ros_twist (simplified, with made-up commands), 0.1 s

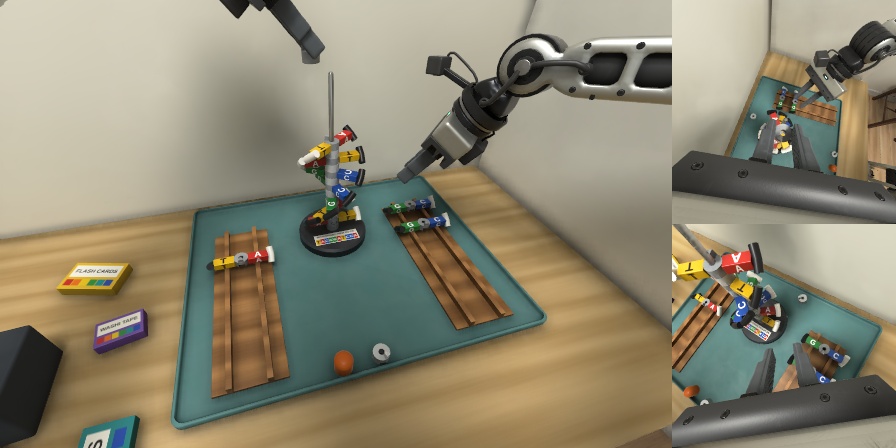R 524 -228 160, 38 42 -83, 74 -67 0, 26. L 562 -77 343, 9 -64 -76, -99 -14 0, 22. Base. Head -12 42. Camera 122 -17 428, 73 -16 -66, -21 -98 0

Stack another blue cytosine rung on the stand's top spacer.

right_twist: {linear: {x: 0.004, y: -0.070, z: -0.065}, angular: {x: -0.06, y: 0.04, z: 0.70}}
right_gripper: {position: 0.026}
left_twist: {linear: {x: 0.000, y: 0.000, z: 0.000}, angular: {x: 0.00, y: 0.00, z: 0.00}}
left_gripper: {position: 0.000}
cmd_vel: {linear: {x: 0.000, y: 0.000}, angular: {z: 0.00}}
head: {pan: 0.00, tilt: 0.00}
